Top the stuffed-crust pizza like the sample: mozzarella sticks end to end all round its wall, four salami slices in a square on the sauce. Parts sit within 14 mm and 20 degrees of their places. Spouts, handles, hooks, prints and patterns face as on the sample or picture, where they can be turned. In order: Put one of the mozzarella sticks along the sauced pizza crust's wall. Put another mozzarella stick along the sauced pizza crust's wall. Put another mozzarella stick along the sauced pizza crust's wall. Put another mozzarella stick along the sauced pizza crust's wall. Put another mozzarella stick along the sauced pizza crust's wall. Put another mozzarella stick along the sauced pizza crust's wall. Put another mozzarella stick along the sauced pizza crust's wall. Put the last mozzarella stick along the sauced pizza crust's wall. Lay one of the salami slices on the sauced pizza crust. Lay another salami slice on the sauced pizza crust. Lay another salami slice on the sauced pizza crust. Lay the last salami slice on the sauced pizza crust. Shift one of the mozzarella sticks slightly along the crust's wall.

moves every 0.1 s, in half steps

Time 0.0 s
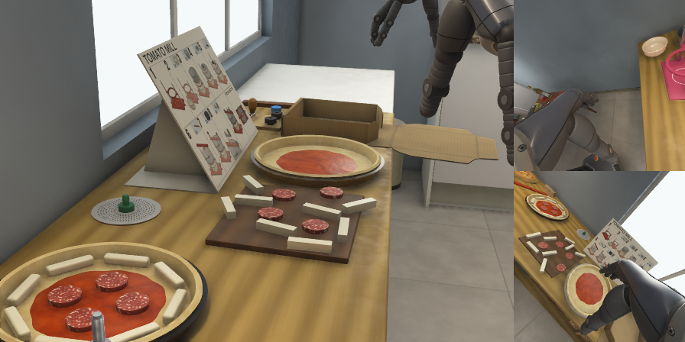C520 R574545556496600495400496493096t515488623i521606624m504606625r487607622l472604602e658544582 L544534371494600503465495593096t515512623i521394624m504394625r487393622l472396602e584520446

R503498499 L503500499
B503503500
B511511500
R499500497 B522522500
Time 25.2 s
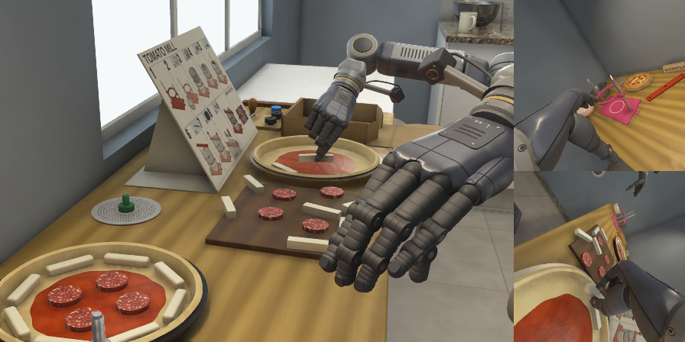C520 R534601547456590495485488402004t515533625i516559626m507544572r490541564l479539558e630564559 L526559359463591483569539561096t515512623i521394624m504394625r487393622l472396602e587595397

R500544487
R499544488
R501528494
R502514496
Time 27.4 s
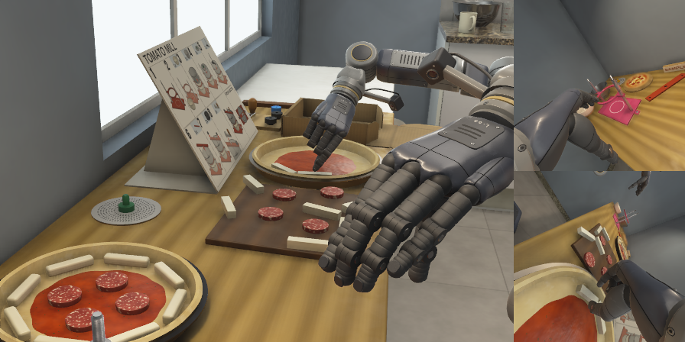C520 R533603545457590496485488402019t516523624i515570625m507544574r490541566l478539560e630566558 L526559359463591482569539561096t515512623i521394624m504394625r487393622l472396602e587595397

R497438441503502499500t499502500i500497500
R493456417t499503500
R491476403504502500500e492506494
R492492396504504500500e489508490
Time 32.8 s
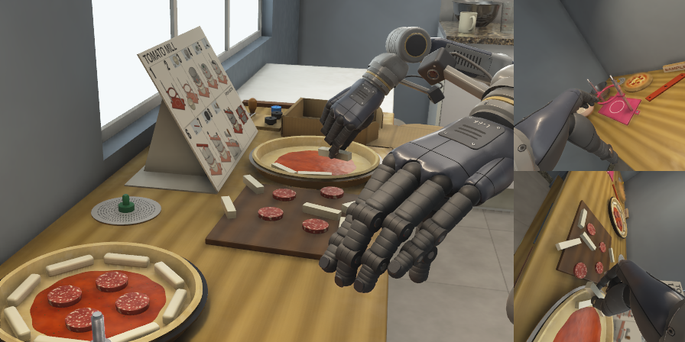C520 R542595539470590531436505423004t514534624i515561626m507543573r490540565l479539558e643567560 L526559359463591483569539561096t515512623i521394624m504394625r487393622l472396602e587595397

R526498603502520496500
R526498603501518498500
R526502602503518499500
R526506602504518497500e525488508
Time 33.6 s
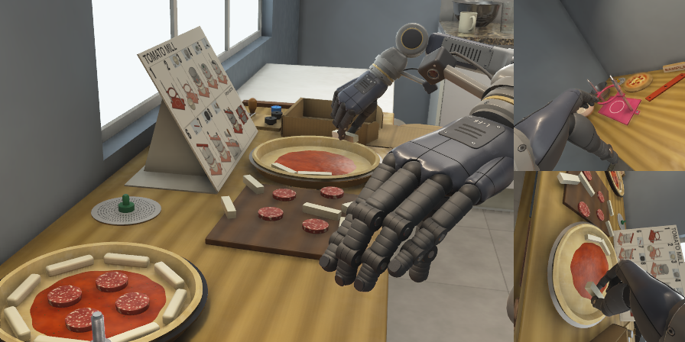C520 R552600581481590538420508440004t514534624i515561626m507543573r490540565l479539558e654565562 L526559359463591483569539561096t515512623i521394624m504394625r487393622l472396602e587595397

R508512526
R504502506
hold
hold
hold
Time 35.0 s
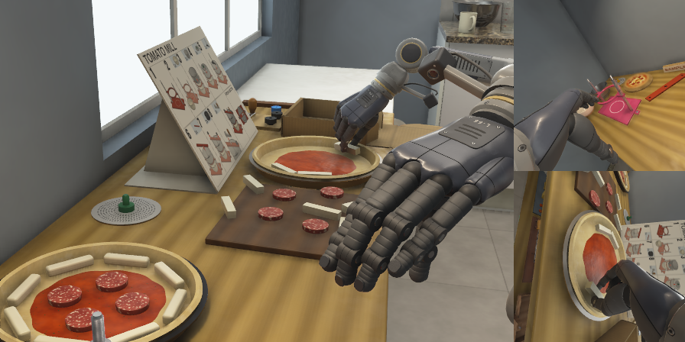C520 R554608585480590538421509439004t514534624i515561626m507543573r490540565l479539558e655569559 L526559359463591482569539561096t515512623i521394624m504394625r487393622l472396602e587595397

R502514496
hold
hold
hold
R499500497t501502499
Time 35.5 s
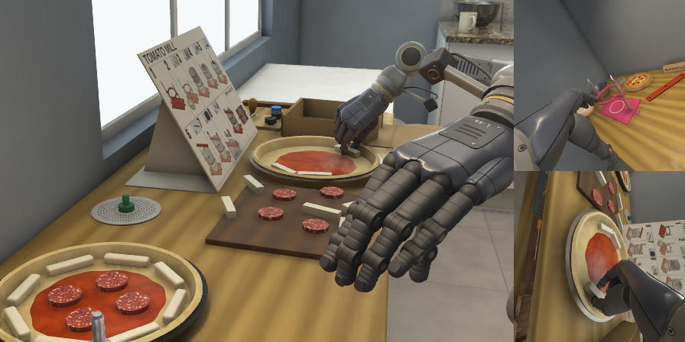C520 R554609584480590538421509439003t514534625i515561626m507543573r490540565l479539558e655570559 L526559359463591483569539561096t515512623i521394624m504394625r487393622l472396602e587595397

R495500496t501499500i500501500l500500501
Rt501496500i500504500m499500501r500500501
Rt500496500i499506500m499500502
Rt500496500i499506500r500500501l500500501
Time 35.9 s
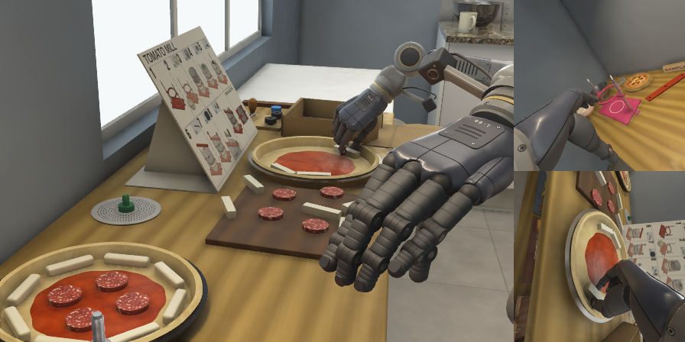C520 R554610584480590538421509439007t515531624i516561625m506543574r490540565l479539559e655569559 L526559359463591483569539561096t515512623i521394624m504394625r487393622l472396602e587595397

Ri499506500
R501494498t500495500i499508501
R501472498t500494500i499508501
R502446492500498500500i500503500e498474517
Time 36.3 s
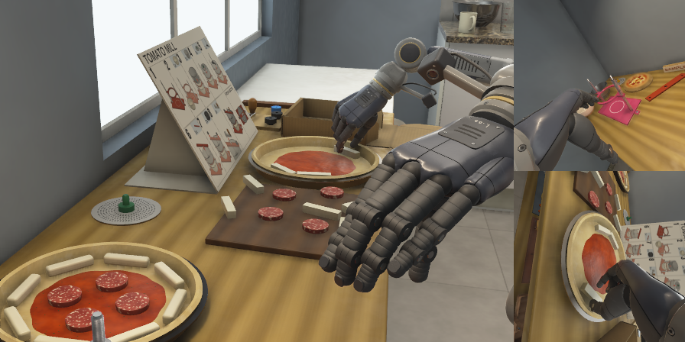C520 R553606584480590538421509439016t515526624i515569626m506543575r490540566l478539560e654569559 L526559359463591482569539561096t515512623i521394624m504394625r487393622l472396602e587595397

R494434462499496502500t500498500i500499500e498474517
R486438431499494502500t500501500
R481458406497490501500i500498500
R475480395497488501500
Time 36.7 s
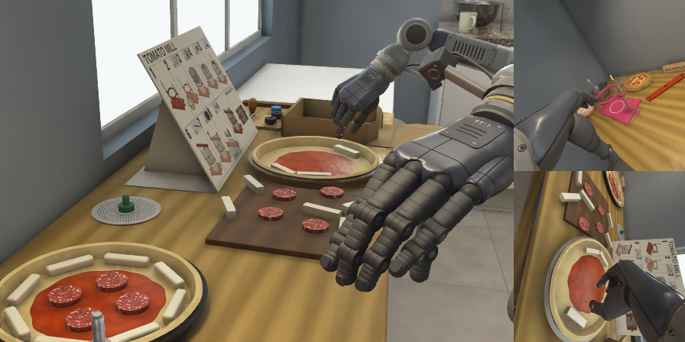C520 R550595568477590536425507434015t515526624i515568626m506543575r490540566l478539560e653565562 L526559359463591482569539561096t515512623i521394624m504394625r487393622l472396602e587595397

R475494390497488501500t500501500e476508495
R476498393498488504500e476508495
R477500391496486503500e470510492
R477500391496486503500e462510491
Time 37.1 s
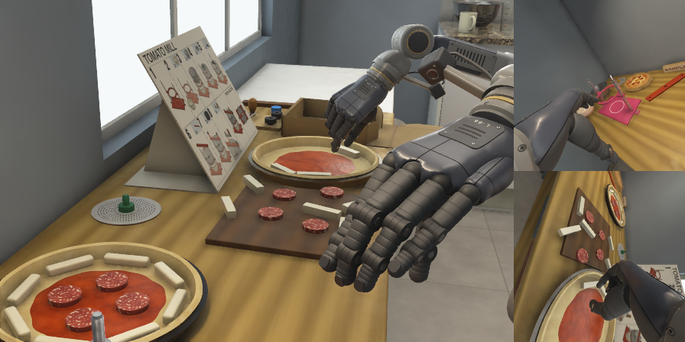C520 R544595544472591532432505427014t515526624i515567625m506543575r490540566l478539560e648567560 L526559359463591482569539561096t515512623i521394624m504394625r487393622l472396602e587595397

R475498390496486503500e458508491
R475500390496486503500e452508490
R477502391496486503500e449506486
R476504393496488503500
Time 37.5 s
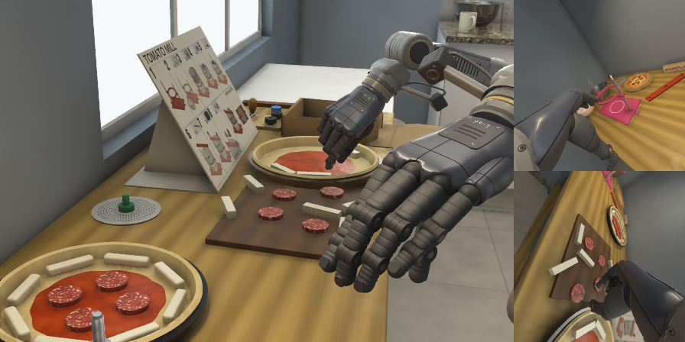C520 R538595520468591527440502420014t515526624i515567625m506543575r490540566l478539560e637569558 L526559359463591482569539561096t515512623i521394624m504394625r487393622l472396602e587595397

R477510396496490503500
R479520401497490501500
R484524419497492501500
R488522443
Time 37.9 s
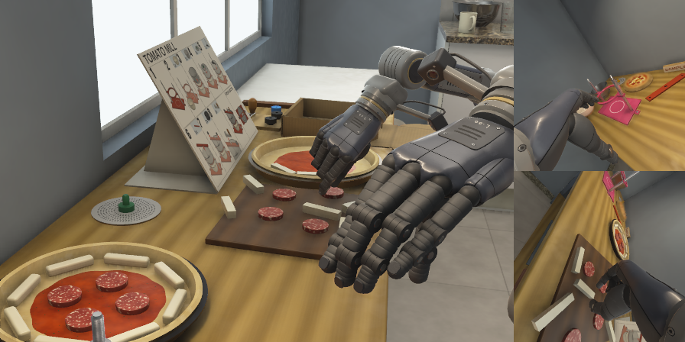C520 R534599502466591523444501417014t515526624i515567625m506543575r490540566l478539560e627571552 L526560359463591483569539561096t515512623i521394624m504394625r487393622l472396602e587595397

R496514471
R502504492
hold
hold
hold
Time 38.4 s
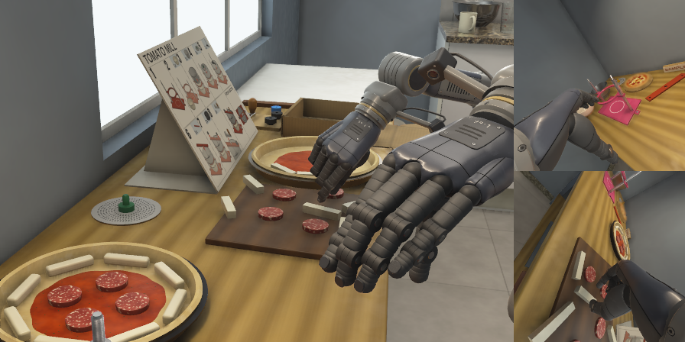C520 R533601498466591523445500417014t515526624i515567625m506543575r490540566l478539560e625573550 L526559359463591483569539561096t515512623i521394624m504394625r487393622l472396602e587595397

hold
R502500501
R501500503
hold
R502498501
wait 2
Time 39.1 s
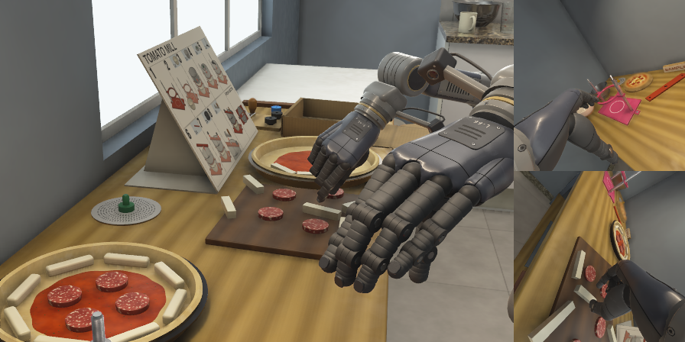C520 R533601498466591523445500417014t515526624i515567625m506543575r490540566l478539560e625573551 L526559359463591483569539561096t515512623i521394624m504394625r487393622l472396602e587595397

R498520504500498500500e502500501
R496540505e506506496
R496540503
R499528502
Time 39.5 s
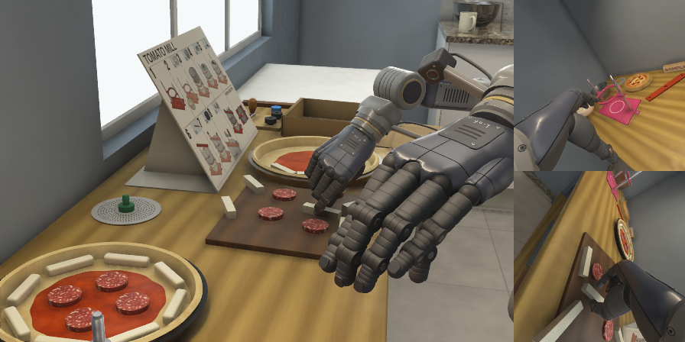C520 R532608499466591522445500416014t515526624i515567625m506543575r490540566l478539560e626574550 L526559359463591483569539561096t515512623i521394624m504394625r487393622l472396602e587595397

R502514501
hold
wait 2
Rt500508500i500495500
Rt500510500
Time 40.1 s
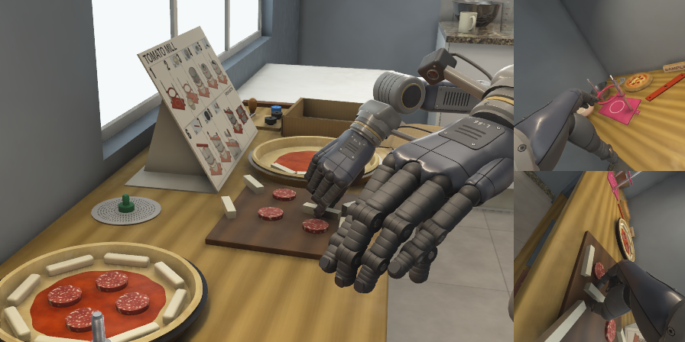C520 R532609499465591522445500416013t515528624i515567626m506543574r490540566l478539560e627575549 L526560359463591483569539561096t515512623i521394624m504394625r487393622l472396602e587595397

Rt500505500i500494500
Rt501504500i501494500
Rt501500500i500497500
Rt500502500i500497499m500500499l500500499
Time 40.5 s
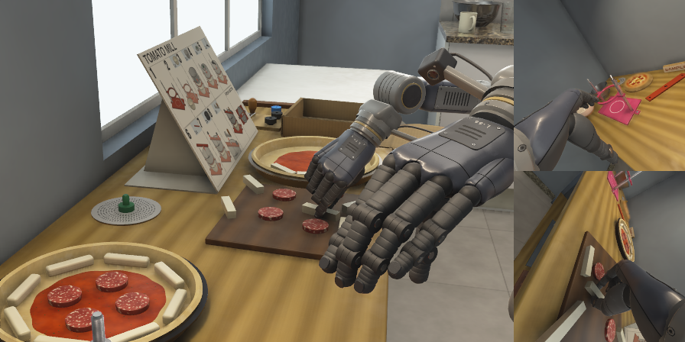C520 R532609499465591522445500416004t515534625i515563626m506543575r490540566l478539560e627575549 L526560359463591483569539561096t515512623i521394624m504394625r487393622l472396602e587595397

Rt500503500i500496499r500500499
Rm500500498
R502488501
R501464503t500503499r500500499
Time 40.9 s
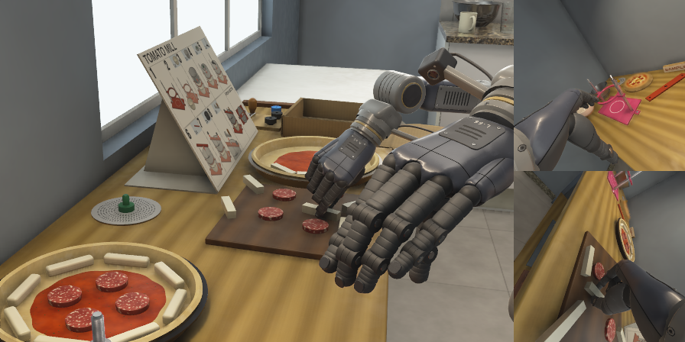C520 R532608499466591523445500416004t515534625i515562626m506543573r490540565l478539559e627574550 L526560359463591483569539561096t515512623i521394624m504394625r487393622l472396602e587595397

R506444516502508501500i501496499l501500499
R518436542503522499500
R526446561501530498500
R530468572501534498500
